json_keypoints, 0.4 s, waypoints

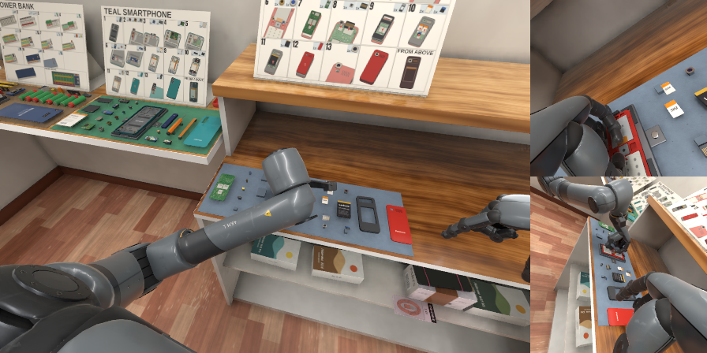R 442 -236 143, -1 -1 -100, 43 90 -1, 67, tips 17 -12 122, 29 101 125, 6 43 75, -13 40 67. L 522 123 14, -3 -6 -100, -95 -32 4, 3, tips 17 -32 108, 25 -60 109, 6 -44 75, -13 -40 67. Base. Camera 125 31 506, 65 27 -71, 39 -92 0
{"right": {"points": [442.6, -234.8, 263.5, 423.3, -275.2, 143.9, 460.5, -196.3, 143.1], "thumb": [17.0, -11.7, 122.3], "index": [28.5, 100.7, 124.6], "middle": [5.6, 43.4, 75.2], "ring": [-13.1, 40.2, 67.4]}, "left": {"points": [525.0, 130.6, 133.7, 510.8, 119.6, 14.5, 533.1, 127.0, 13.4], "thumb": [16.8, -32.0, 107.6], "index": [25.1, -60.0, 108.7], "middle": [5.6, -43.9, 74.5], "ring": [-13.1, -40.4, 66.7]}, "base": [0.0, 0.0, 0.000]}

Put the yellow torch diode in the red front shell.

{"right": {"points": [452.7, -163.3, 252.6, 441.2, -192.5, 132.8, 463.3, -136.0, 132.3], "thumb": [17.0, 6.7, 118.2], "index": [26.5, 78.9, 111.8], "middle": [5.6, 43.4, 74.8], "ring": [-13.0, 40.2, 67.2]}, "left": {"points": [512.4, 158.6, 162.6, 495.5, 149.8, 43.2, 524.0, 155.4, 42.3], "thumb": [17.4, -26.5, 107.6], "index": [25.6, -66.1, 108.7], "middle": [5.6, -44.0, 73.8], "ring": [-13.1, -40.4, 66.8]}}
